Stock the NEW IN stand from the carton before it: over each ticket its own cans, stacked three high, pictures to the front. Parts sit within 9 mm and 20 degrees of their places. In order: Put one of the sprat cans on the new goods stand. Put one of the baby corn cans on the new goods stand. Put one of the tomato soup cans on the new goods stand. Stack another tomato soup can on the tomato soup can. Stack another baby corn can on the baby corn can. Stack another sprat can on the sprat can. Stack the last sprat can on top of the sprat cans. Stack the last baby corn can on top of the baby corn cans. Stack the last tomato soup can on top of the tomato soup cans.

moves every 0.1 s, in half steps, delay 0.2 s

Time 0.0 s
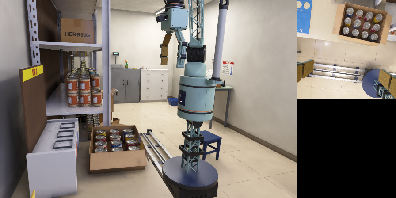C512 R528510484500600500471500596176e563355573

hold
R499500502 B500501500
R498500508 B500503500
R495500513 B500506500
R495500518 B500509500
R494500521 B500512500
R492500525 B500514500
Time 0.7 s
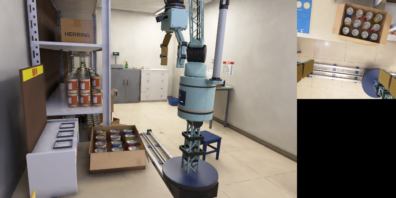C512 R527510485500600500471500596176e563354572

R490500529 B500515500
R490500529 B500515500
R493500528 B500515499
R494500526 B499514499
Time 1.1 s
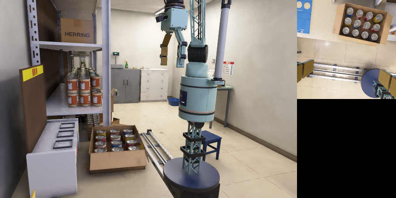C512 R527510485500600499471501596176e564352570

R494500521 B499512500
R494498517 B500509500
R494500512 B501506500
R498500508 B500504500
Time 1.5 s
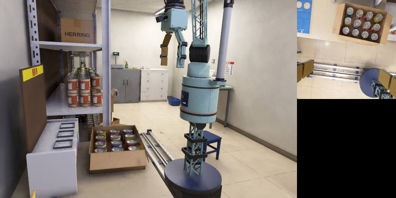C512 R528510485500600499471501596176e565351568

hold
hold
hold
hold
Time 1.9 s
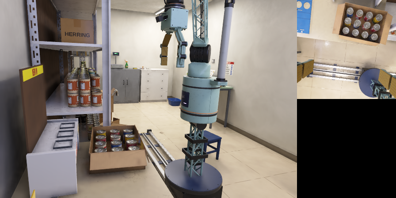C512 R528510484500600500471500596176e566350568

hold
hold
B500501500
B500509500
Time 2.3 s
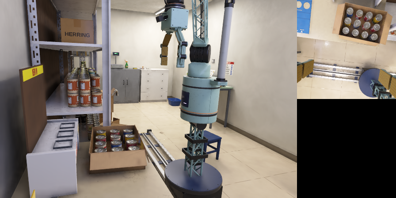C512 R527510484500600500471500596176e566350567

B500522500
B500537500
B499548500
B499555500
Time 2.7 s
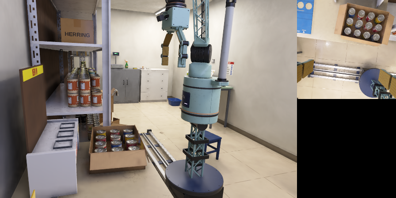C512 R529510479500600499471501596176e567350564

B500558500
B500556501
B499550500
B499539500
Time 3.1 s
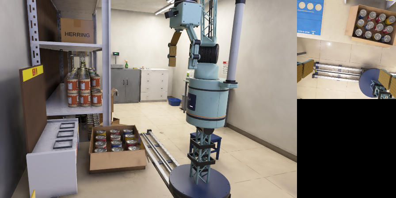C512 R536510457500600500471500596176e573350544

B500525500
B500511500
hold
hold
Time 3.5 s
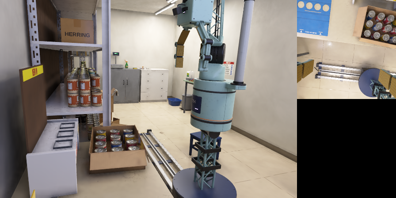C512 R541510443500600501471499596176e578351527

hold
hold
hold
R480510508
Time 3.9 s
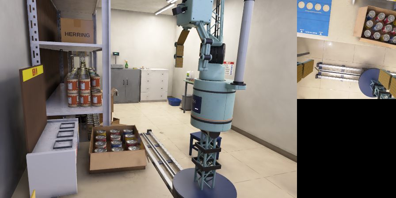C512 R540510444500600500471500596176e579351527

R457520519
R426534530
R406542540
R392550544
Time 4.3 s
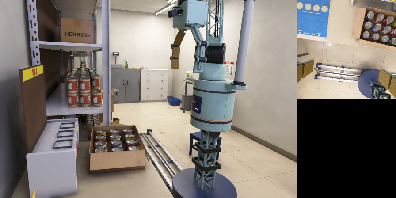C512 R533514447500600500471500596176e574352526

R390554545
R392554544
R392556546
R392558546
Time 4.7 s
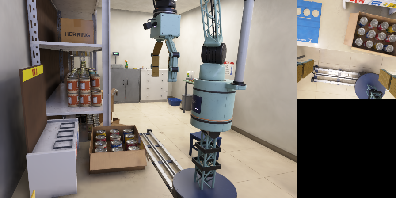C512 R510524456502600500471501596176e558358525

R392560544
R395562543500498504500
R397564544
R398568542
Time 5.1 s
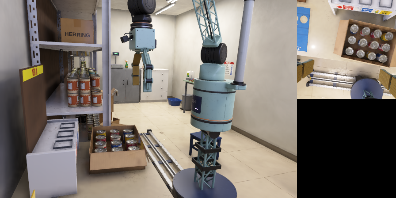C512 R491535464502600500471501596176e546364525

R401570540
R412566536
R426558532
R446542522
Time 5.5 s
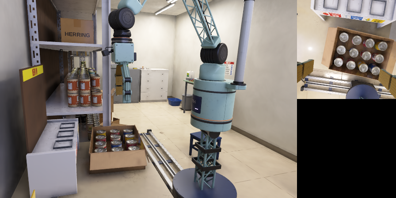C512 R471549473502600500470501595176e529374525

R467528512
R484512505
R495506502
hold
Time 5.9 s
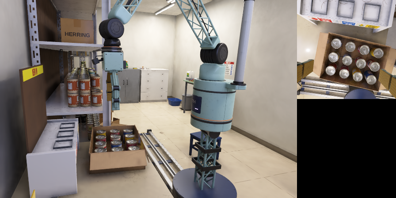C512 R461557477502600500470501595176e519382525

hold
R506524501502512501460
R510552503502528501460
R515590505500550500460
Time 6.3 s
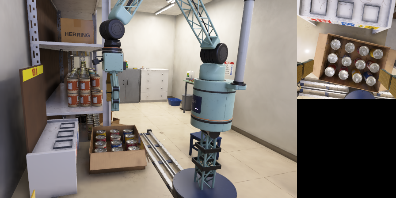C512 R460558477500600500471500596176e519382525

R515608505499568502460
R515612505499578502460
R513602505499576502460
R510572503499558502460
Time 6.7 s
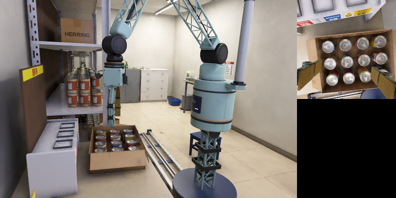C512 R463576478500600500510500600136e514391520

R506546501499536502460
R503522499499518502460
R502508501500506500473
hold
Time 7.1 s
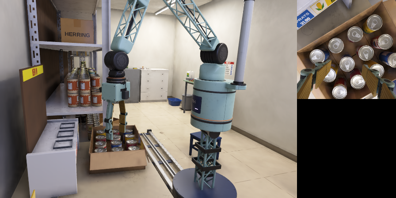C512 R465590478500600500545500589085e508402514

hold
R499518502
R500538504
R498554504
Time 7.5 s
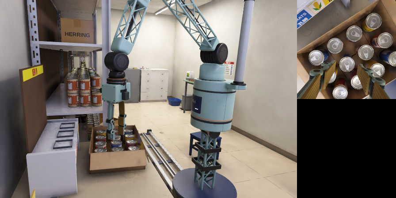C512 R465592479500600501546500589066e508403514

R499548502
R500534500
R500520500499500502477
R500508500
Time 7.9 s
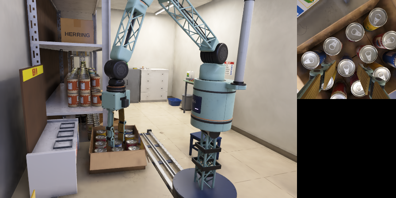C512 R465602479501600501546499589066e504411511

R500506500
R500504500
hold
hold
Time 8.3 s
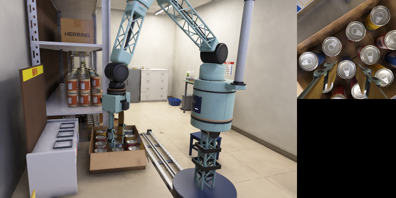C512 R465603479500600500546500589051e504411511

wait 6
R499478502
R499448502
R496410498498498499500
R492386494
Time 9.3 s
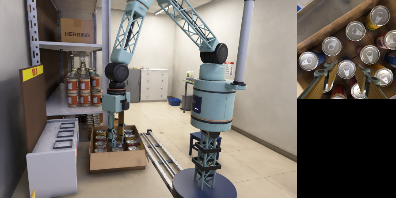C512 R465602479500600500546500589051e504410511

R477378488501492498500
R459378479503488499500
R434396467503480499500
R414412457501474498500
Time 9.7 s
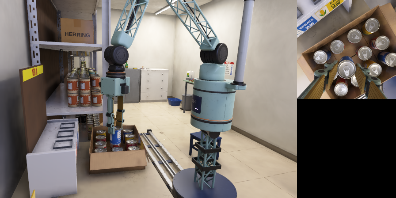C512 R462577478499600499543501590051e513392519

R398436448500466500500
R389456444497460501500
R384474441496460503500
R384490441498464504500
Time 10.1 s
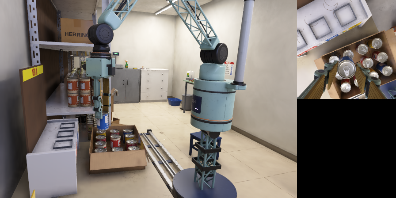C512 R447562470501600501527499596051e511393521

R393500446497470505500
R405508452497476505500
R432508466495484506500
R454508476495490506500
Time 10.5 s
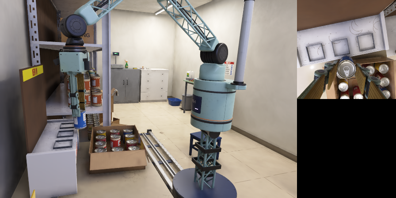C512 R425558458502600502501498600051e501409517

R479504489
R491502495498498504500
hold
hold
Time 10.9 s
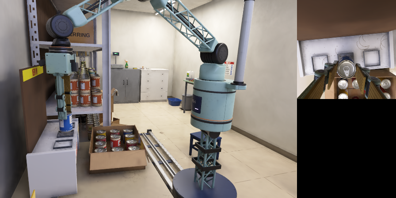C512 R414560453500600500493500600051e497417515

hold
R501502498
R499504497
R498508499
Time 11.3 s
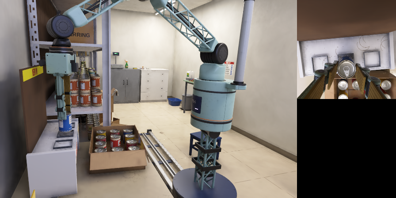C512 R414560453500600500493500600051e497417515

R498510499
R500512500
R500510500
R500510500
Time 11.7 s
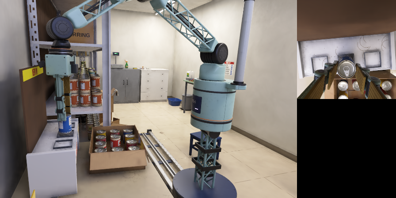C512 R414561453500600500493500600051e496418514

R500510500
R500512500
R502512501
R500500500
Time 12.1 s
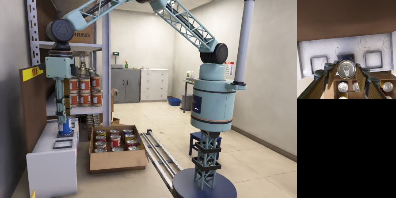C512 R414564453500600500493500600051e496419514

hold
hold
hold
hold
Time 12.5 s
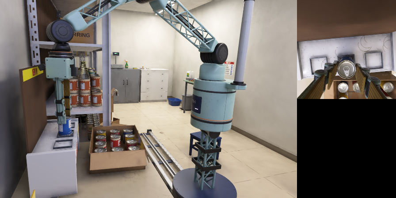C512 R414564453500600500493500600051e496420514

hold
R501498503500500500514
hold
hold
hold
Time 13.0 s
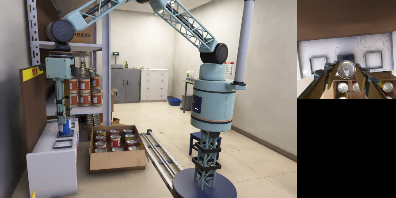C512 R414564453500600500493500600061e496419514

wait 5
R501500498
hold
hold
hold
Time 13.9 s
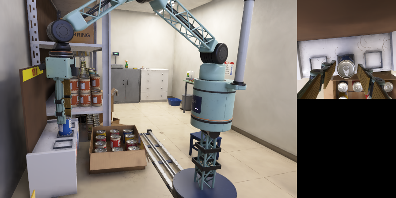C512 R414564453500600500493500600065e496419514

R500474500
R502450505
R511440526500502500500
R524454555500504500495
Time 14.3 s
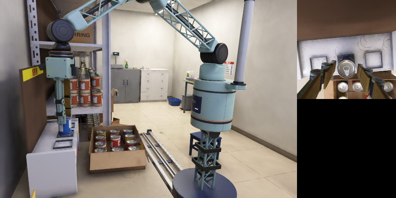C512 R414563453500600500493500600065e496419514

R541482588501510498500
R551504611501518498500
R554528619501526498500
R554544619502532496500
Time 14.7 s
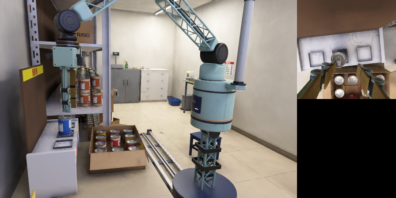C512 R419553463499600500496500600060e500405521

R552556614502540496500
R549570608502546496500
R546582600504544497500
R542592591504540497500
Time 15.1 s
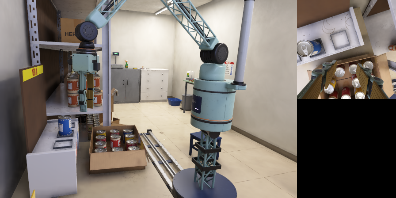C512 R430561487499600498518502598060e502394533

R534594575504532497500
R527586558504526497500
R515566532503518499500
R508548515503510499500
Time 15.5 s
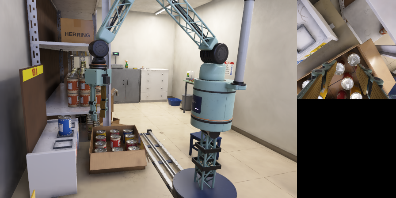C512 R438580506499600499546501589060e496397538

R504524506
hold
R500500500500500500500
hold
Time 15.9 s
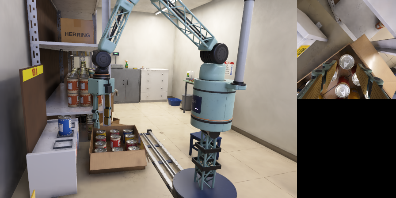C512 R440590511500600500553500584060e492403538

hold
R500520500
R501540498
R501552498
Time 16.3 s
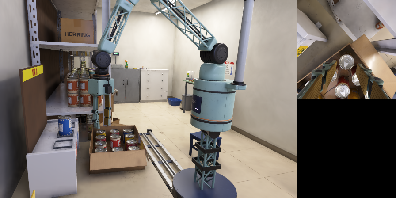C512 R440590511500600500554500584060e492403538

R500546500
R500534500
R498522499499500502482
R500510500
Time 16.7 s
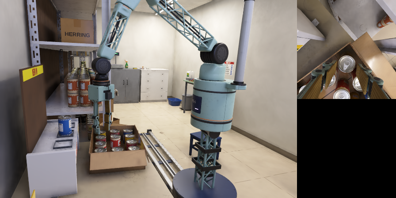C512 R441599511500600500554500584060e488410536

hold
R500504500
hold
hold
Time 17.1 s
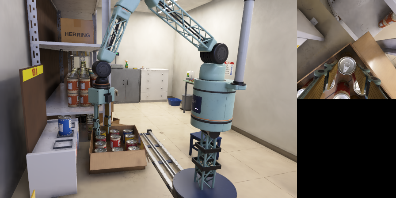C512 R440602511500600500554500584051e487412535

hold
hold
R500482500
R500456500
R500420500
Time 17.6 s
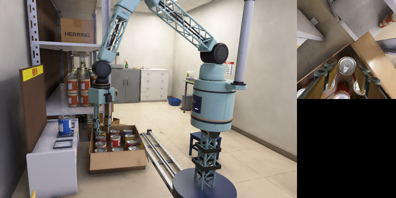C512 R440602511500600500554500584051e487412535

R500396500501496498500
R499382493501488498500
R495380479501476498500
R482390460501460498500
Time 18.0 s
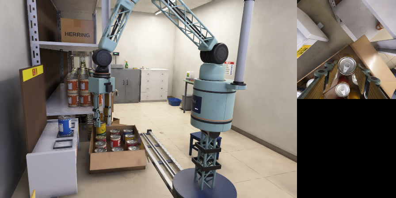C512 R440582510499600499550501586051e495397540

R468404443503446499500
R444428429503434499500
R428448421500424500500
R414472418498422499500
